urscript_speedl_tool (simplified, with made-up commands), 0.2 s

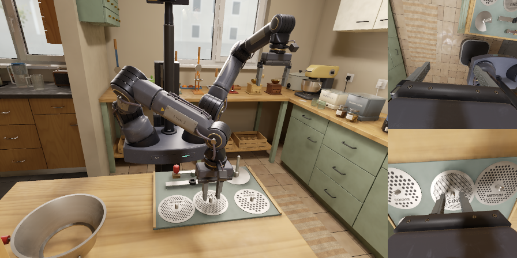R 80 474 541, -1 100 0, -98 -1 -21, 34. L 336 151 878, 0 100 0, -98 0 -21, 110. Base. Camera 1370, 2 40 92, 100 -4 0

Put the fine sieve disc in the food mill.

right: speedl(in_tool([-0.001, -0.001, 0.037, 0.00, 0.00, 0.00]), a=5)
right: rq_move(176)
left: speedl(in_tool([0.000, 0.000, 0.000, 0.00, 0.00, 0.00]), a=5)
left: rq_move(0)
set_base([0.000, 0.000, 0.00])
